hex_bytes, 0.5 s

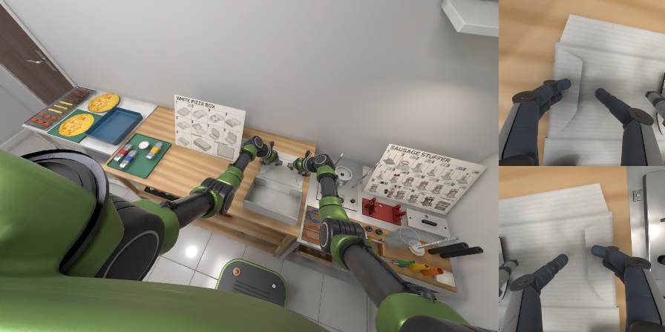R 266 868 541, 3 94 33, 93 9 -35, 42, tips 0 -29 146, 12 22 145, -12 39 147. L 126 868 589, 19 94 28, 94 -9 -33, 42, tips 0 29 145, 12 -24 146, -12 -37 147. Base. Camera 1737, 0 84 55, 100 0 0

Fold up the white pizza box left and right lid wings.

804800805800800800C6C80080080080086481A8007837F17FF7FB8038007F87EFC678008008008007CD8038008827E6800800800
